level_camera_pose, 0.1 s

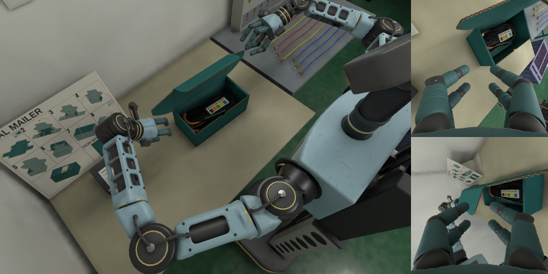R 154 628 723, -78 45 -44, 43 89 15, 34, tips 19 -25 131, 19 25 131, -19 25 131, -19 -25 131. L -156 714 408, 37 82 44, 87 -47 13, 34, tips 19 25 131, 19 -25 131, -19 -25 131, -19 25 131. Base. Camera 1722, -1 88 48, 100 1 0
R538657431422545456543589515034t500500500i500500500m500500500r500500500 L461679352537582544587453513034t500500500i500500500m500500500r500500500 B500500500

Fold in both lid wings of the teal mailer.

R542657434428554456532582548034 L458674354529581551595483473034m500499500
